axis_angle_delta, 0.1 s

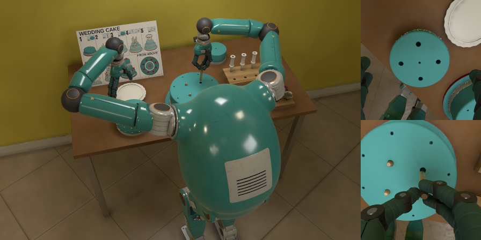R 462 -105 927, -1 2 -100, 13 -99 -2, 0, tips 0 -9 145, 12 5 146, -12 9 147. L 451 300 944, 0 0 -100, 65 -76 0, 126, tips 0 75 145, 12 -74 147, -12 -74 147. Base. Camera -763 486 2104, 61 -24 -76, -37 -93 0

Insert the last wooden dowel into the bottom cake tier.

right position: 0.1 0.1 -0.3; rotation: -1.00 0.07 0.00 0.5; thumb: 0.0 0.2 -0.1; index: 0.0 -0.1 -0.1; middle: 0.0 -0.3 -0.1
left position: 0.0 0.0 0.0
base: 0.0 0.0 0.0
